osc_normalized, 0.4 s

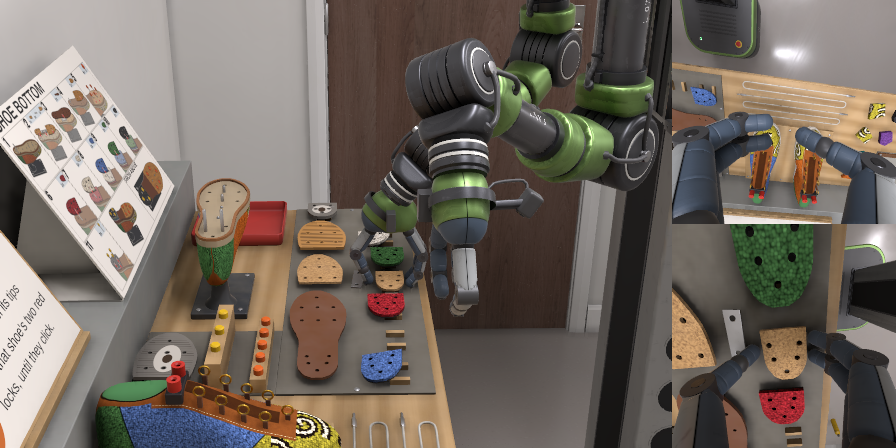R 338 -12 17, 0 0 -100, -100 1 0, 52, tips 0 -35 145, 12 34 147, -12 34 147. L 301 488 243, 0 0 -100, -3 100 0, 22, tips 0 20 130, 12 -19 131, -12 -19 131. Base. Camera 424 1307 710, 0 -91 -41, -100 0 -1

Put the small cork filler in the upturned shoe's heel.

[-0.004, 0.003, 0.003, 0.000, 0.000, 0.000, 0.33, 0.000, 0.004, 0.001, 0.000, -0.014, 0.001, 0.000, -0.014, 0.001, 0.000, 0.000, 0.000, 0.000, 0.000, 0.000, 0.65, 0.000, 0.000, 0.000, 0.000, 0.000, 0.000, 0.000, 0.000, 0.000, 0.000, 0.000, 0.000]
